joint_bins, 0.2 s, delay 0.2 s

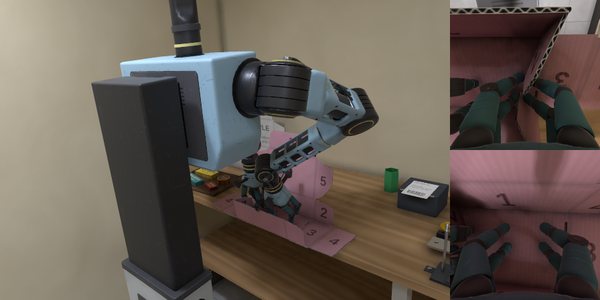R joints 72 9 -127 101 -150 65 32, 378 3 829, 46 6 -89, 1 -100 -6, 45, tips 19 -31 131, 19 31 131, -19 32 131, -19 -31 131. L joints 53 39 -94 102 54 -69 -24, 374 122 825, 2 -4 -100, 8 100 -3, 1, tips 17 10 129, 19 -8 131, -19 -14 132, -19 4 128. Torso joints 812. Base. Camera -489 -631 1410, 66 68 -31, 69 -72 -10

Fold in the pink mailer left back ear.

128 128 128 128 128 128 128 104 128 128 128 128 128 128 128 128 128 128 128 128 128 128 128 128 128 128 128 99 128 131 129 128 127 129 128 126 128 128 133 129 128 128 128 128
